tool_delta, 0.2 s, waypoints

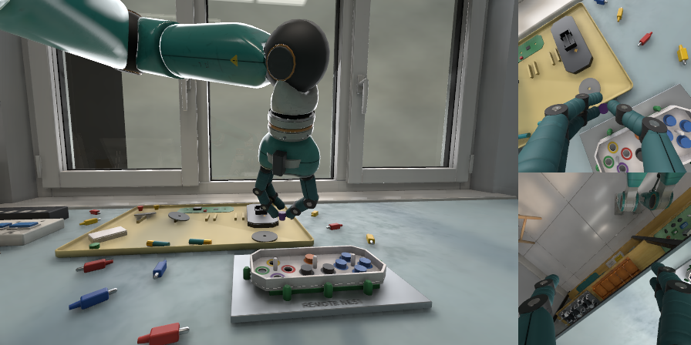R 369 -56 -30, 0 100 0, -83 0 56, 126, tips 0 -75 146, 12 74 147, -12 74 147. L 44 100 358, 2 86 50, 89 21 -40, 7, tips 0 13 145, 12 -11 146, -12 -13 146. Base. Head 34 6. Camera 181, 0 10 100, 100 0 0

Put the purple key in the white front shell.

R500500500 L454514478514492473493t500497499i500499500m500504499 B500500500 E498501
